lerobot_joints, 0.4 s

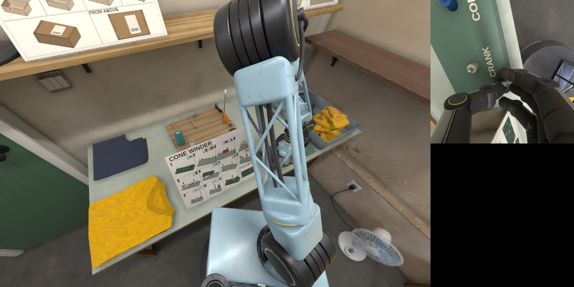R joints -40 35 -60 138 54 37 104, 476 -86 861, -1 -1 -100, -97 -22 1, 8, tips 0 -7 169, 30 4 173, 0 24 178, -30 5 173. Torso joints 454. Base. Camera 13 210 1596, 59 5 -81, 9 -100 0
{"j1.pos": -39.9, "j2.pos": 34.7, "j3.pos": -59.7, "j4.pos": 137.5, "j5.pos": 53.9, "j6.pos": 36.8, "j7.pos": 104.4, "grip.pos": 5, "thumb_x.pos": 0.0, "thumb_y.pos": -7.1, "thumb_z.pos": 169.2, "index_x.pos": 30.3, "index_y.pos": 3.8, "index_z.pos": 172.6, "middle_x.pos": 0.0, "middle_y.pos": 23.7, "middle_z.pos": 178.2, "ring_x.pos": -30.3, "ring_y.pos": 4.6, "ring_z.pos": 172.5, "t1.pos": 453.7, "forward.pos": 0.0, "left.pos": 0.0, "turn_left.pos": 0.0}

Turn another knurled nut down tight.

{"j1.pos": -40.9, "j2.pos": 36.8, "j3.pos": -61.3, "j4.pos": 137.4, "j5.pos": 55.9, "j6.pos": 38.6, "j7.pos": 113.3, "grip.pos": 0, "thumb_x.pos": 0.0, "thumb_y.pos": 5.3, "thumb_z.pos": 164.0, "index_x.pos": 30.3, "index_y.pos": 2.3, "index_z.pos": 172.3, "middle_x.pos": 0.0, "middle_y.pos": 5.6, "middle_z.pos": 172.4, "ring_x.pos": -30.3, "ring_y.pos": 3.1, "ring_z.pos": 172.2, "t1.pos": 453.0, "forward.pos": 0.0, "left.pos": 0.0, "turn_left.pos": 0.0}
